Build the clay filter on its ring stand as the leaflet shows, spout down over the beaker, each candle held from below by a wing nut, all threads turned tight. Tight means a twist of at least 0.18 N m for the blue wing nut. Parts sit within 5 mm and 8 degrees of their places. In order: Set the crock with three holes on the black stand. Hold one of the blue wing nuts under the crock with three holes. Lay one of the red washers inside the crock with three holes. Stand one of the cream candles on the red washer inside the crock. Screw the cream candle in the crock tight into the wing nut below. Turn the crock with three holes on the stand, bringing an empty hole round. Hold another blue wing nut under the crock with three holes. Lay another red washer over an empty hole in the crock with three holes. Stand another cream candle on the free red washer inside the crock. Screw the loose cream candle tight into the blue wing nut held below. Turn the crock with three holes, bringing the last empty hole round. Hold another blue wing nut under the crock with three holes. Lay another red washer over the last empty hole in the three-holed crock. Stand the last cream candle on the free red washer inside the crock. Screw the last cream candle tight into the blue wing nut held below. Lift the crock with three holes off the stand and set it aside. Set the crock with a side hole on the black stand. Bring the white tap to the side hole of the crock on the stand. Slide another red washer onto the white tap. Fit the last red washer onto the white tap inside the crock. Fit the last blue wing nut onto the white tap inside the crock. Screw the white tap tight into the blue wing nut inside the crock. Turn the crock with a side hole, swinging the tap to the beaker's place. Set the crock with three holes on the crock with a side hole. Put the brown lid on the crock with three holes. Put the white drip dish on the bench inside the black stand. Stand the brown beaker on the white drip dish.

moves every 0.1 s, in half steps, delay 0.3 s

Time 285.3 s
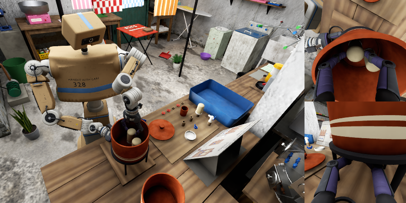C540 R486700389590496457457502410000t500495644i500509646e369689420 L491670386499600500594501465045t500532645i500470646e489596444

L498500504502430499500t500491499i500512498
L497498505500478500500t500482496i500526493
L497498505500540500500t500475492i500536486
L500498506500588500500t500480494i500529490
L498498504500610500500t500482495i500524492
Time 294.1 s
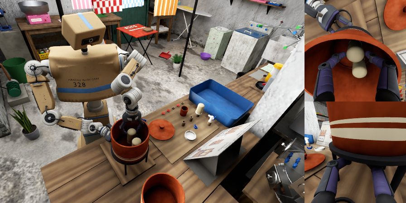C540 R486699388590496457457502410000t500495644i500509646e369689420 L491671386500600500594500533044t500531646i500471647e489599443

L498498504500602500500t500496500i500507499e497498500
L497498503500560500500t500499500i500502500
L498498501500510500500t500501500i500499500
L497498503500448500500t500502500i500498500
L498498504500406500500
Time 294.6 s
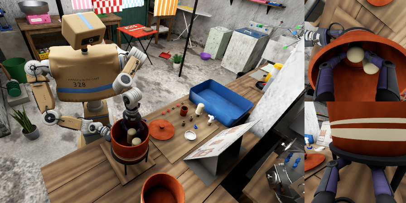C540 R486699389590496456457502410000t500495644i500509646e369689420 L491671386500600500591500458043t500532646i500472646e490596445

L498498504500388500500e495520488
L498498504500400500500t500499500i500502500e498512494
L497498505500438500500t500491498i500514497
L498500504500492500500t500483496i500525492
L500498506500552500500t500481494i500529489
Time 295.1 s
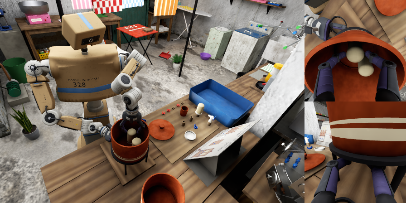C540 R486699388590496457457502410000t500495644i500509646e369689420 L491671386500600500598500518048t500534646i500469647e490598443

L500498506500594500500t500485496i500523493
L498498504500614500500t500487497i500519495
L498498504500600500500t500492499i500512498e496496501
L498498504500562500500t500498500i500503500
L497498503498508501500t500502500i500499500
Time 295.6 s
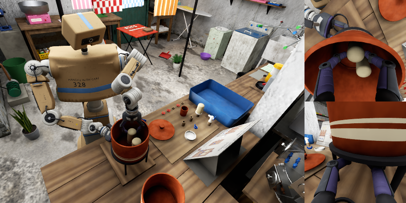C540 R486699389590496456457502410000t500495644i500509646e369689420 L491671386500600500598500480042t500531645i500472646e490596445

R498496501 L500498503497448500500t500503500i500498500
L500498503500406500500i500499499
L498498504500388500500e491524484
L495498504500398500500t500499500i500501500e492514491
L498498504500442500500t500492499i500511498
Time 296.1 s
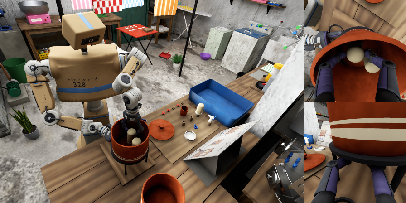C540 R486699388590496456457502410000t500495644i500509646e369689420 L491671386500600499597500478047t500533646i500469647e490597444

L498498504500494500500t500483496i500525493
L500498506500552500500t500479494i500532489
L500498506500594500500t500482495i500526491
L498498504500612500500t500484496i500522493
L498498504500600500500t500490498i500514497e498496501
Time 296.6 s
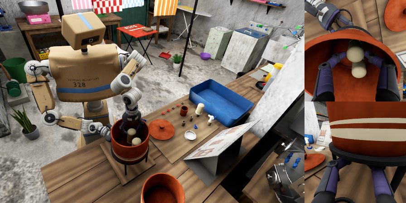C540 R486699388590496457457502410000t500495644i500509646e369689420 L491671386500600500596500528042t500531646i500472646e490598444

L498498504500562500500t500498500i500503500
L498498501500508500500t500501500i500499500
L497498503500448500500t500503500i500498500
L498500504500404500500
L498500504500386500500e495520488
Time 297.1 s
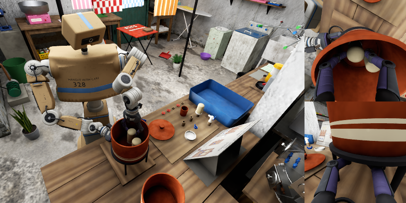C540 R486699388590496456457502410000t500495644i500509646e369689420 L491671386500600500589500455044t500531646i500471647e490596445

L498498504500400500500t500499500i500502500
L498498504500442500500t500490498i500515496e495506497
L498498504500494500500t500481495i500528491
L500498506499552498500t500478493i500533487
L500498506500594500500t500482495i500527491
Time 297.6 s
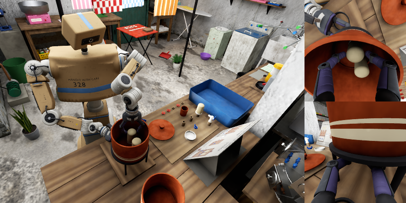C540 R486699388590496457457502410000t500495644i500509646e369689420 L491671386500600500594500533044t500532646i500471646e490599443

L500496506500612500500t500484496i500523493e498492504
L498498504500600500500t500487497i500518495
L498498501500558500500t500490498i500515496
Lt500491499i500513497e498508494
Lt500492499i500512498
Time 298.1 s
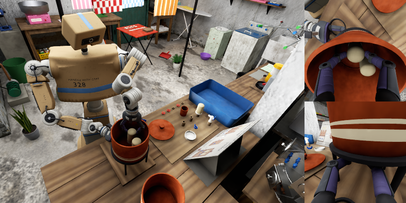C540 R486699388590496456457502410000t500495644i500509646e369689420 L491671386500600500595500470042t500531645i500473646e490596445

L498498504i500511498
Lt500494499i500510498
Lt500496499i500507498
L498498504497500500500t500499500i500502500
L498498504497488500500t500502500i500499500
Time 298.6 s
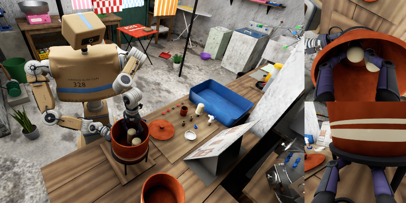C540 R486699388590496456457502410000t500495644i500509646e369689420 L491671386500600500589500454043t500531646i500471647e490595445

L498498504500446500500t500503500i500497500
L497498503500406500500
L497498503500390500500t500501500
L498498504501398502500t500499500i500502500e492514491
L497498505501440502500t500491498i500513497
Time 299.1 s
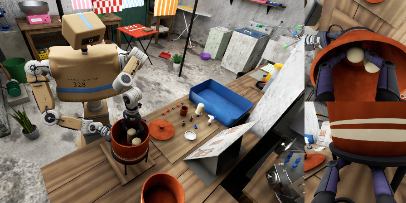C540 R486699388590496456457502410000t500495644i500509646e369689420 L491671386500600499598500478048t500533646i500469647e490597444

L498498507500492500500t500482496i500527492
L500498506499552498500t500476492i500535486
L501498504499594498500t500484496i500524492
L498498504500612500500t500491498i500514497e497494503
L497498503500600500500t500495499i500509498
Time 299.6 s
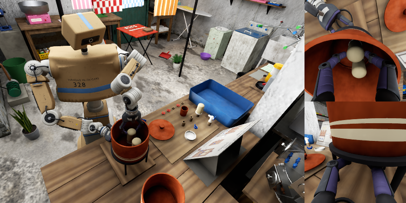C540 R486699388590496457457502410000t500495644i500509646e369689420 L491671386500600500596500527042t500531645i500472646e490597444

L498498501500560500500t500498500i500502500
L498498504500508500500t500501500i500499500
L498498504500448500500t500502500i500498500
L497498503500404500500
L497498503500386500500
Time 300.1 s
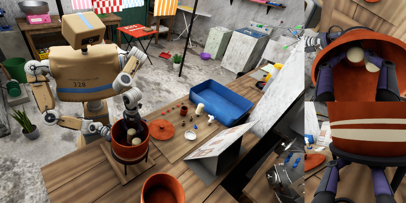C540 R486699388590496456457502410000t500495644i500509646e369689420 L491671386500600500589500455044t500531646i500471646e490595446

L498500504500400500500t500499500i500502500e495514491
L498498504500442500500t500490499i500515497
L500498506500492500500t500481495i500527491
L500498506500552500500t500478493i500532488
L498498504500594500500t500484495i500525492
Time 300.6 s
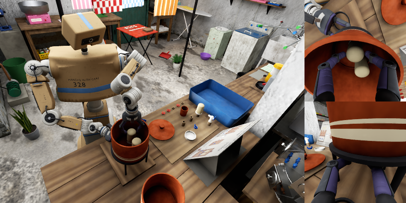C540 R486699388590496457457502410000t500495644i500509646e369689420 L491671386500600500595500531047t500532646i500469646e490598444

L498498504500614500500t500488497i500519495e498492504
L498498504500602500500t500492498i500514496
L497498503498558501500t500494499i500511498
L497498503499522498500t500495499i500509498
Lt500495499
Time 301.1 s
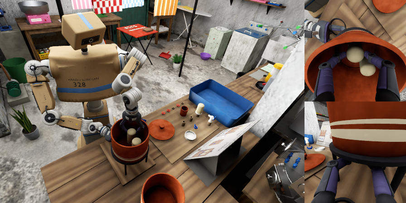C540 R486699389590496457457502410000t500495644i500509646e369689420 L491671386500600500596500471042t500530645i500471646e490595445

L498498504500500500500
L500498503t500497499i500506499
Lt500499500i500501500
L500498503501488502500t500501500i500498500e493516488
L500498503501446502500t500502500i500498500
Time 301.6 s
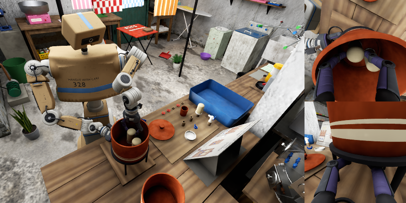C540 R486699388590496456457502410000t500495644i500509646e369689420 L491671386500600500589500455043t500531646i500471646e490595446

L498498501500406500500t500502500
L498498504502388499500t500501500e491518489
L498498504502398499500t500499500i500502500
L498498504500442500500t500492499i500513498
L498498504500494500500t500482496i500526492
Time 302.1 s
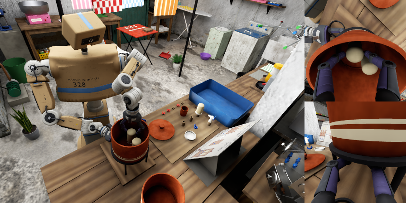C540 R486699388590496457457502410000t500495644i500509646e369689420 L491671386499600500600501499048t500533646i500468647e489598443

L500498506500552500500t500477492i500535486
L498498504500594500500t500484495i500524492
L498498504498610501500t500492498i500514497
L498496504498602501500t500495499i500509498e502492506
L498498504498560501500t500499500i500502500
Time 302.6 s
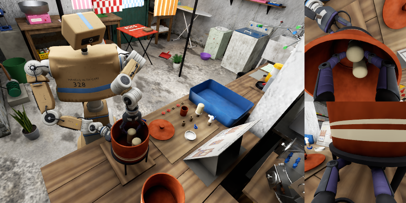C540 R486699388590496457457502410000t500495644i500509646e369689420 L491671386500600501600500500042t500529645i500471646e489598444

L497498503499506498500t500501500i500499500
L500496503499448498500t500502500i500498500
L500498503500406500500
L498498504501390502500e494520487
L498500504500398500500t500500501i500502500
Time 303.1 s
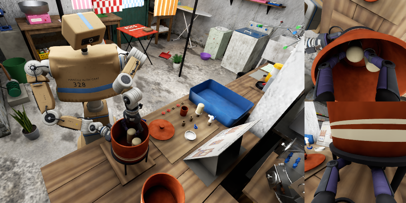C540 R486699389590496457457502410000t500495644i500509646e369689420 L491671386500600500595500470046t500531645i500468647e490596445

L497498505500440500500t500493499i500513498
L498498504500492500500t500483496i500526493e497502500
L500498506500552500500t500478492i500534487e497488505
L500498506500594500500t500485496i500523493
L498498504500614500500t500493498i500512497
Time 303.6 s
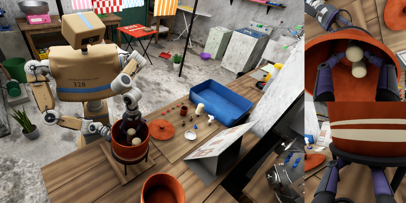C540 R486699388590496457457502410000t500495644i500509646e369689420 L491671386499600500594501534044t500530646i500470647e490599443

L498498504500602500500t500497499i500508498e498500501
L500498503500562500500t500497500i500507499
L500498503i500508498
Lt500493499i500511498
Li500512497
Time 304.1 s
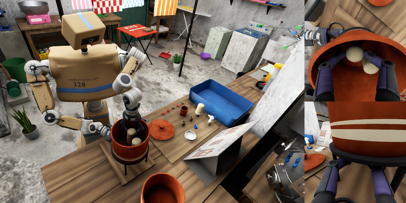C540 R486699389590496457457502410000t500495644i500509646e369689420 L491671386500600500591501458043t500530645i500470646e489596445

Lt500496499i500508498
L500498506497502500500t500499500i500502500
L500498506497488500500t500502500i500498500
L500498506499446498500t500503500i500497500
L497498503500406500500
